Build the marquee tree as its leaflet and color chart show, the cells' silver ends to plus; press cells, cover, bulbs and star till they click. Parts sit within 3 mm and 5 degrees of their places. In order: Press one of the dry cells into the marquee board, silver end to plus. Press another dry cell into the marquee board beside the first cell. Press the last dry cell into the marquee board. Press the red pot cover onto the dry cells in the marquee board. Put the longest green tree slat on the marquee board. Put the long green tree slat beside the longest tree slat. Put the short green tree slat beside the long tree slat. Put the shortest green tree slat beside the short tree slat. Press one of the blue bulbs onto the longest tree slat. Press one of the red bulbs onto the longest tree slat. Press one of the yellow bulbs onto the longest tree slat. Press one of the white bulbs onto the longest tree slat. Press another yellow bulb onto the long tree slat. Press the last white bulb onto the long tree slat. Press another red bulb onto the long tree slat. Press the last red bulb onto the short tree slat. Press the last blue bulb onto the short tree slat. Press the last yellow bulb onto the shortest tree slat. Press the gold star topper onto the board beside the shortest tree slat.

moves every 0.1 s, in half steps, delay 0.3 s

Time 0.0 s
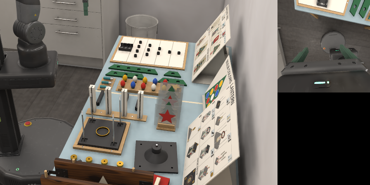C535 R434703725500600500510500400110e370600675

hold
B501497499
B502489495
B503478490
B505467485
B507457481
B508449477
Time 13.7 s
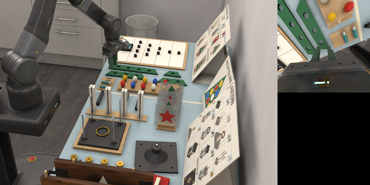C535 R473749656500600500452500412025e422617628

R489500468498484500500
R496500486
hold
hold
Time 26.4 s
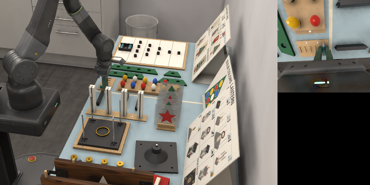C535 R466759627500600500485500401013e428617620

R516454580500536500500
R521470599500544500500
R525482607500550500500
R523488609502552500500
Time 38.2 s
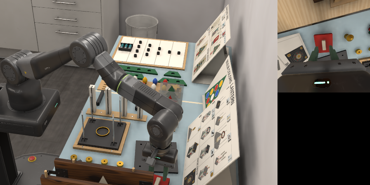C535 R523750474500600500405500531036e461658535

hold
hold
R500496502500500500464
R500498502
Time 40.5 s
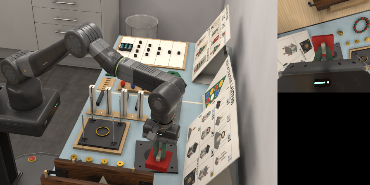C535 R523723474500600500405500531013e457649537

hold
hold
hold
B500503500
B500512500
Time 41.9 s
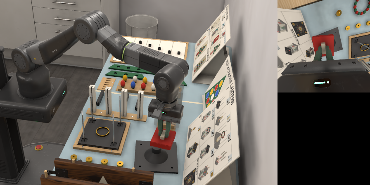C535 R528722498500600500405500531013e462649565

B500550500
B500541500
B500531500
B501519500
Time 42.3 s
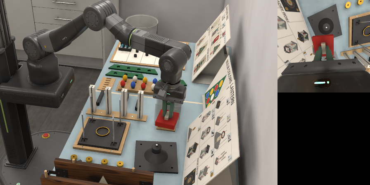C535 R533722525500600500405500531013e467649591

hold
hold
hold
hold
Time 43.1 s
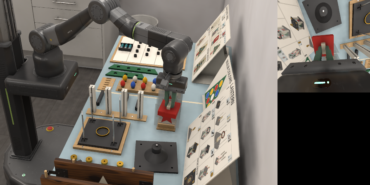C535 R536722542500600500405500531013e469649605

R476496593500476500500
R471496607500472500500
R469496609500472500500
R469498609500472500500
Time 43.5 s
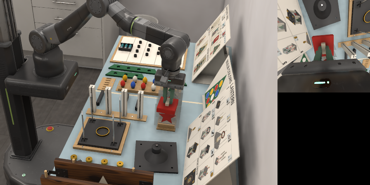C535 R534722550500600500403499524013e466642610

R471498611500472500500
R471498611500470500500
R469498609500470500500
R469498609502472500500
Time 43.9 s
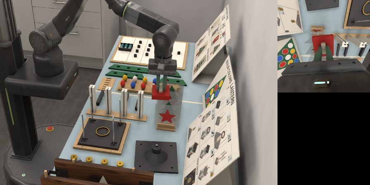C535 R528722573500600500400500503013e458628624

R471498611502472502500
R471498609500472502500
R471498609500472500500
R469498609502470500500
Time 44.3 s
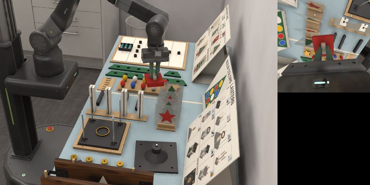C535 R522722593500600499401500484013e450618636

R469498609502470500500
R469498609500472500500
R471498609500472500500
R471498609502472500500
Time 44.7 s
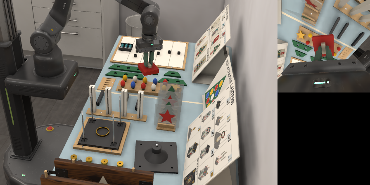C535 R515722620500600499408500460013e443612647

R471498607502472500500
R469500607502472500500
R469500609502470500500
R471502609502470500500
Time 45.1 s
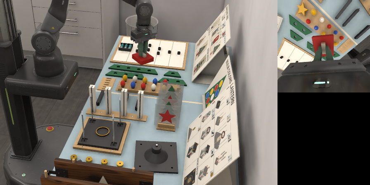C535 R509722644500600499419500441013e435609657

R471504607500472500500
R471506607500472500500
R471508607502472500500
R471512607502472500500
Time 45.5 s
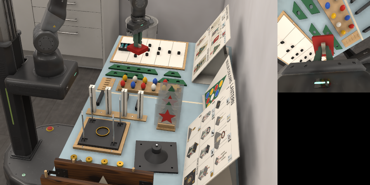C535 R503722667500600499434500425013e429607664

R471514607502472500500
R473520607502472500500
R473526605502472502500
R473536601502472502500
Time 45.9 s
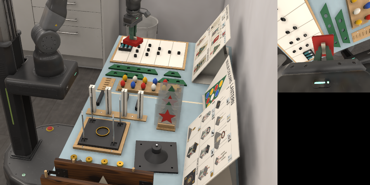C535 R497724691500600499451499413013e427607672

R476544595502474500500
R480560580502478500500
R484570562502484500500
R491560534502492500500
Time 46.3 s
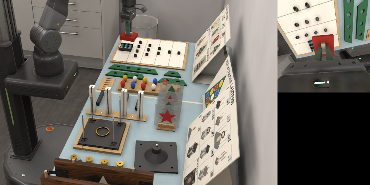C535 R491730714500600499471499404013e428610683

R496540512
R498520500
R500506498
hold
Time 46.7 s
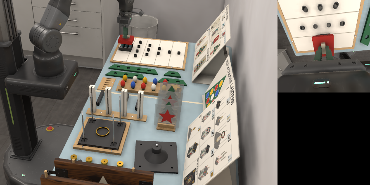C535 R487743727500600500483500402013e433616695

hold
hold
hold
R498498496
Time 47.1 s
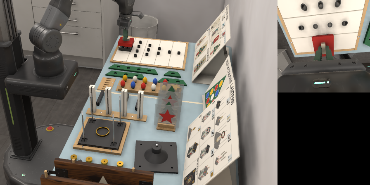C535 R487746728500600500482500402013e435618697

R498500494500498500500
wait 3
R498508498
R498516498498500498500
R498518498
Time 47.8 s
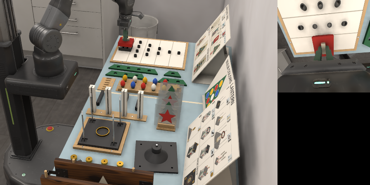C535 R487746727500600500483500401013e435618696

R498516498
hold
R498508498
hold
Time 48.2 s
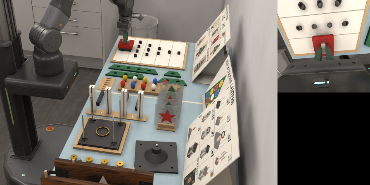C535 R487749727500600499483499401013e436619698

hold
R498498498
R498490498
R498480498
R498478498
R498486498
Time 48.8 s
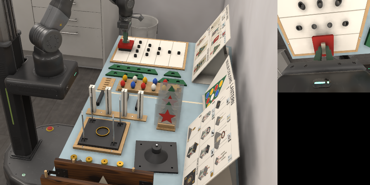C535 R487749727500600499483499401013e436619698

hold
hold
R500508500
R500516500
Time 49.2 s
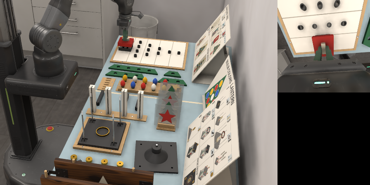C535 R487746727500600499483499401013e434617696

R500520500502500498500
R498516498
R498508498
hold
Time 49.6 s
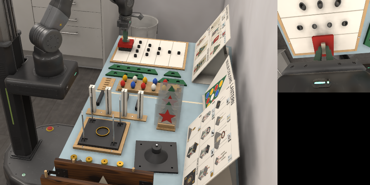C535 R487748727501600499483499401013e435618697

hold
R498498498
R498488498
R498480498
R498478498
R498486498
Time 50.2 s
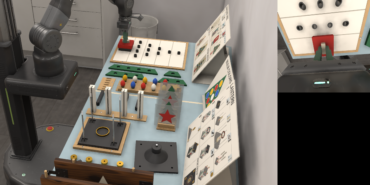C535 R487749727501600500483500401013e435619698

hold
hold
R500510498
R500518498
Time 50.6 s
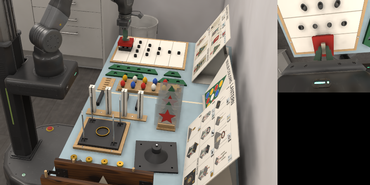C535 R487746727501600500483500401013e434617696

R500520498
R500516500
R498510498
hold
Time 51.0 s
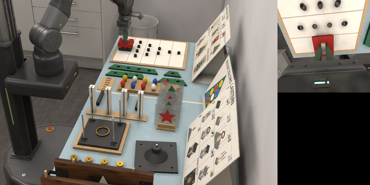C535 R487748727501600500483500401013e435618697

hold
R498498498
R498488498
R498480498
R498478498
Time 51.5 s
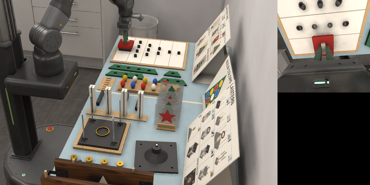C535 R487749727501600500483500401013e436619698

hold
hold
R500498500
hold
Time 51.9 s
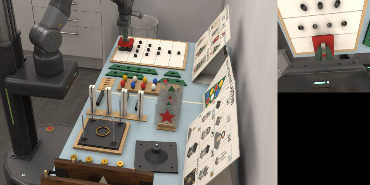C535 R487746727501600500483500401013e434617696

R498500498
R498508498
R498516498500502498500
R498518498
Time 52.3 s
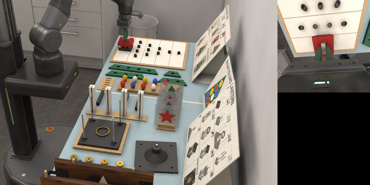C535 R487746727501600500483500401013e434617696

R498516498
R498510498
hold
R498498498
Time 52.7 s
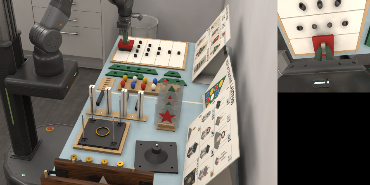C535 R487749727502600500482500402013e435618698

hold
R498500498
R500504498
R500510498
R500514498
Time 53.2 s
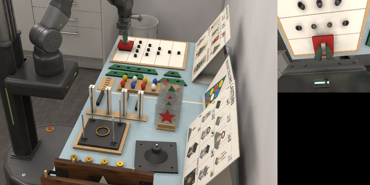C535 R487750727502600500482500402013e436619698

R498514498
R498516498
R498518498
R498524498
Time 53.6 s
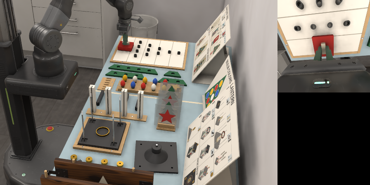C535 R487753727502600500482500402013e437620699

R498528498
R498528498
R498526498
R498512498
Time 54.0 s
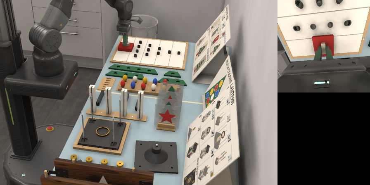C535 R487754727502600500482500402013e438621700

R498498498
R498494498
hold
hold
hold
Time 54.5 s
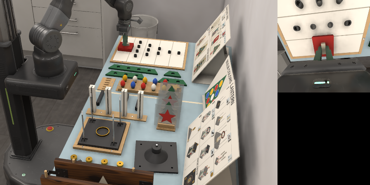C535 R487754727502600500482501402013e437621700

R498496498500500500515
hold
hold
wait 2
R500498498
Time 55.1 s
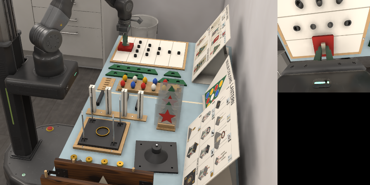C535 R487754727502600500483500402014e437620700

R500490498
R498476498
R498462488
R499452468
R499458442
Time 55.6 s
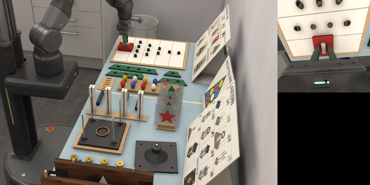C535 R487752727502600500482500402028e437620699

R498476416500502502500
R499494398500502502522
R499506394
R499514394498502502500
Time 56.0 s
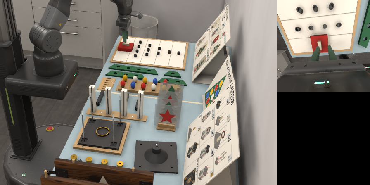C535 R487744720502600500482501402028e432615692

R499518394
R497520398
R496518404500502500500
R498516422
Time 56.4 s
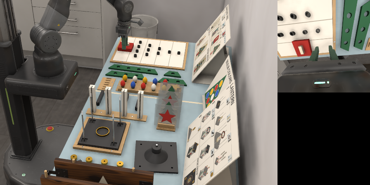C535 R487744698501600500481500402045e433612682

R499510446
R499506470
hold
hold
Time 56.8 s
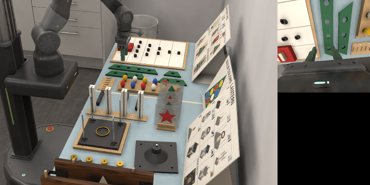C535 R487748678500600501480501402050e437611674

hold
hold
R498512498
R498528498500500502500
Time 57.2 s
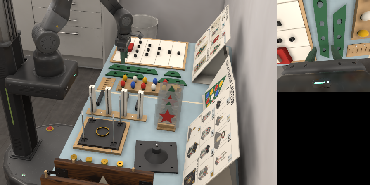C535 R487749675500600500480500402050e438612673

R498542500
R498548500
R498540500
R498526500
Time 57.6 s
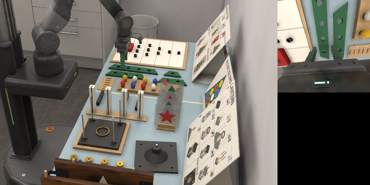C535 R487752674500600500480500402050e441613674

R498512498
R498502498
hold
R498498500500500500460
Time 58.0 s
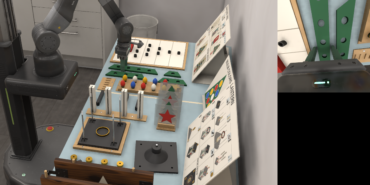C535 R487761675499600500480500402050e448618677

R498500500500500500460
R498500500500500500460
R498500498500500500490
R498500498500500500490
R498500498500500500490
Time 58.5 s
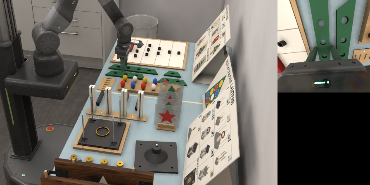C535 R487761675499600500480500402042e449618677

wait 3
R500500500
hold
hold
R498486500
R500468502500502500500
R506450518500514498500
R511444536500526498500
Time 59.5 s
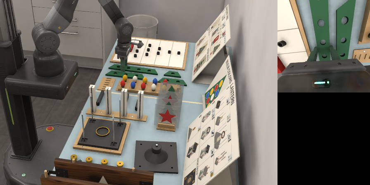C535 R487761675499600500480500402041e449618677

R517452556500540500500
R522468571500550500500
R526482579500556500500
R526488579500556500500
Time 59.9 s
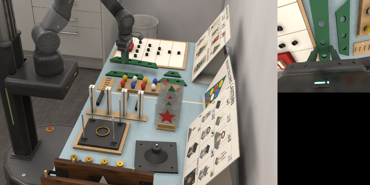C535 R488751680500600500467500406041e441614676

R526490577502556500500
R526490577502556498500
R524490577500558498500
R524488579500556500500
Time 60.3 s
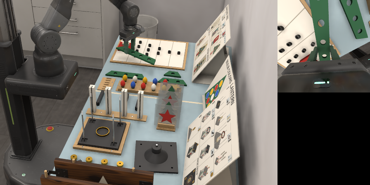C535 R494747697499600499431499427041e440615682

R524490579502556500500
R526490577502556498500
R526494577500556498500
R524502575500556500500
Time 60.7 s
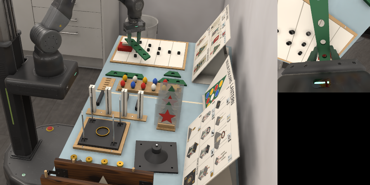C535 R500745714499600499407499462041e441618690

R520520565500550500500
R515534552502538500500
R509536530502522498500
R502528510500510498500
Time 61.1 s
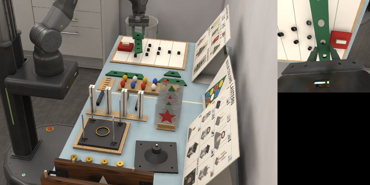C535 R505745731499600499400499503041e444623698

R500514500
R498504498
hold
hold
